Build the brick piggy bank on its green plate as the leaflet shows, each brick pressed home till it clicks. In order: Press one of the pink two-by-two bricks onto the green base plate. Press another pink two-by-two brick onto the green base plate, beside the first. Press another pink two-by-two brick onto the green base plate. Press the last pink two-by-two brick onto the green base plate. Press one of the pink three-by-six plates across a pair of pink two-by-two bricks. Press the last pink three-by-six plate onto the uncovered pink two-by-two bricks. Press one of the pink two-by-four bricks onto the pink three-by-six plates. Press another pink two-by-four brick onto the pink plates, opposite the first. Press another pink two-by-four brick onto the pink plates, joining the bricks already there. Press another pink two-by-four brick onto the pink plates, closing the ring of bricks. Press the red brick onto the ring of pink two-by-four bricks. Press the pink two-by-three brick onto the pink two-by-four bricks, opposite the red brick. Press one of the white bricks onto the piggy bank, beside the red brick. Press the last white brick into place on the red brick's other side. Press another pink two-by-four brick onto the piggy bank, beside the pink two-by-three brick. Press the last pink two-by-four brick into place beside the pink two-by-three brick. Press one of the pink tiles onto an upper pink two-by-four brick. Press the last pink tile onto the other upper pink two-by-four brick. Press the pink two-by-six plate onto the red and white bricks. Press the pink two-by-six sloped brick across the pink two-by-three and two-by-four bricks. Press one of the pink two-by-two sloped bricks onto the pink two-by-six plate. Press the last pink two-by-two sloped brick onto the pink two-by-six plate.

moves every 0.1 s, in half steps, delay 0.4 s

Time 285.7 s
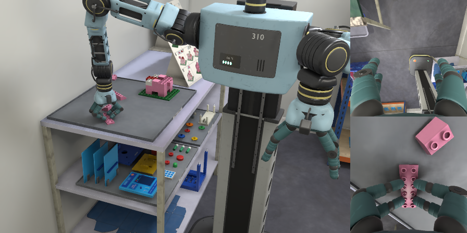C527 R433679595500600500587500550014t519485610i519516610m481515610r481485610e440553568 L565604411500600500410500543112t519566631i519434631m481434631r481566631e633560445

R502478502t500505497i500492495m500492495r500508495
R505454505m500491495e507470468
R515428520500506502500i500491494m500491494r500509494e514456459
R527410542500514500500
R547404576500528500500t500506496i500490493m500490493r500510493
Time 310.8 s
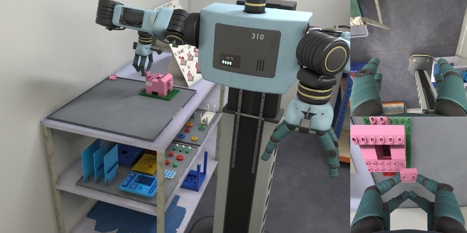C527 R467648661489599504461499408025t519480630i519521631m481505626r481495626e444572591 L565603411500600500410500543112t519566631i519434631m481434631r481566631e633560445

R502506502
hold
hold
R502500500
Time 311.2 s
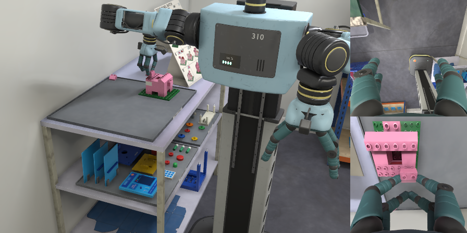C527 R470650664489599505461500408025t519480630i519521631m481505626r481495626e446575594 L565604411500600500410500543112t519566631i519434631m481434631r481566631e633560445

hold
hold
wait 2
R502500500496502501500
R502504500
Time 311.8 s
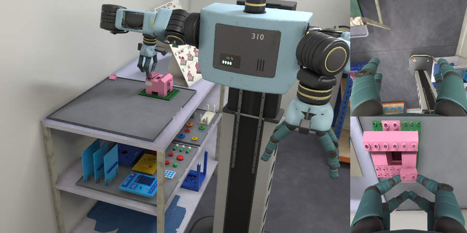C527 R470651664489599505461500408025t519480630i519521631m481505626r481495626e446575594 L565604411500600500410500543112t519566631i519434631m481434631r481566631e633560445

R504506499496502501500
R502508502
R502510502
R502510502
R502510500
R502508500
